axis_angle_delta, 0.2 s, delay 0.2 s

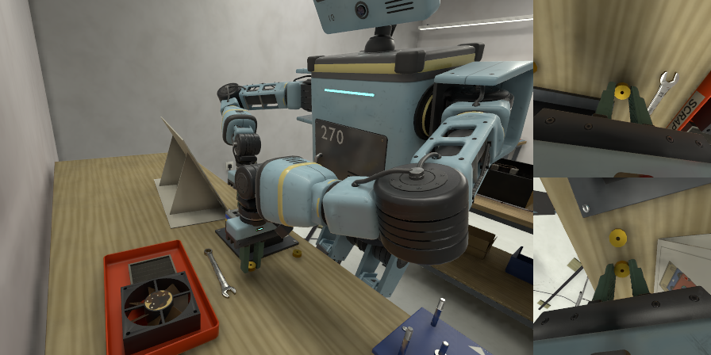R 272 -232 28, 0 0 -100, 99 12 0, 22. L 387 68 28, 0 0 -100, 99 12 0, 22. Base. Camera 628 527 432, -47 -82 -34, -88 47 8

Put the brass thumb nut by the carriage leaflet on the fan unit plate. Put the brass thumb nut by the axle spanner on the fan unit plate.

right position: 0.0 2.1 4.0; rotation: 0.01 0.01 1.00 40.2; gripper: 1.7
left position: -0.3 -0.9 4.5; rotation: 0.00 0.00 1.00 40.2; gripper: 1.7
